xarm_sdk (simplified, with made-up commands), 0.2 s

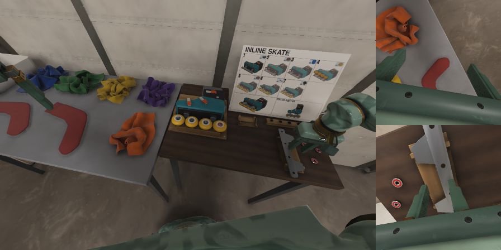R 327 -467 857, 1 0 -100, 40 91 0, 35. L 398 320 1108, 0 0 -100, -45 89 0, 110. Base. Camera 159 -12 1316, 60 -10 -80, -16 -99 0
right.set_servo_cartesian([327.2, -467.2, 856.6, 179.8, 0.4, 156.1])
right.set_gripper_position(268)
left.set_servo_cartesian([397.9, 320.1, 1108.2, 180.0, -0.2, -153.0])
left.set_gripper_position(850)
base.move(0.0, 0.0, 0.0)

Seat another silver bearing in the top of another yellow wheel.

right.set_servo_cartesian([294.3, -523.0, 846.8, 179.9, -0.1, 155.3])
left.set_servo_cartesian([398.1, 320.3, 1108.1, 179.9, -0.2, -153.0])
base.move(-0.1, 0.1, 0.0)
